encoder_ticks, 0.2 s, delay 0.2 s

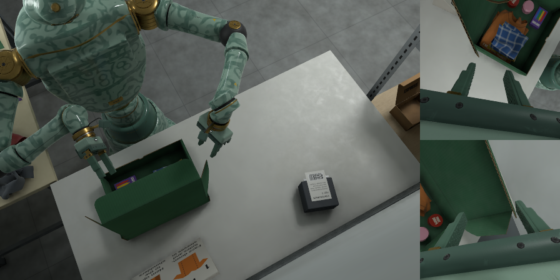R joints 75 39 -82 140 46 -119 47, 479 -111 1148, 94 8 -34, 35 -21 91, 86. L joints 90 48 -76 89 127 -95 -7, 545 215 1111, 14 -39 -91, -96 -26 -4, 50. Torso joints 384. Base. Camera 938 78 2210, -35 13 -93, 46 89 -5
2907,2491,1120,3637,2573,699,2584,86,3070,2599,1186,3063,3495,971,1970,50,384,0,0,2048

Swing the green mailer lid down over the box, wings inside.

2945,2594,1215,3634,2789,841,2529,91,3087,2594,1165,3082,3475,975,2063,63,384,0,0,2048
